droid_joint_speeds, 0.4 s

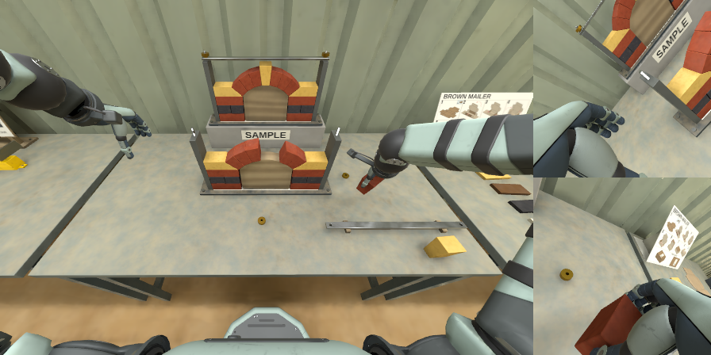R joints 147 26 16 110 49 1 26, 525 -346 154, 8 6 -99, 63 -78 0, 52, tips 13 6 105, 18 70 105, 3 71 105, -10 70 102. L joints 163 50 44 100 69 -19 -45, 494 320 332, 0 0 -100, -100 1 0, 74, tips 13 4 105, 18 -83 105, 3 -83 105, -10 -83 102. Torso joints 723. Base. Head 0 48. Camera 133 0 604, 67 0 -74, 0 -100 0

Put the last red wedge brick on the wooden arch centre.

[0.26, -0.17, 0.31, 0.23, -0.08, -0.15, -0.05, 0.54, 0.000, 0.000, 0.000, 0.000, 0.000, 0.000, 0.000, 0.000, 0.000, 0.000, 0.000, 0.000, 0.00, 0.00, 0.00, 0.00, 0.00, 0.00, 0.00, 0.08, 0.000, 0.000, 0.000, 0.000, 0.000, 0.000, 0.000, 0.000, 0.000, 0.000, 0.000, 0.000, 0.000, 0.000, 0.000, 0.000, 0.00, 0.00]
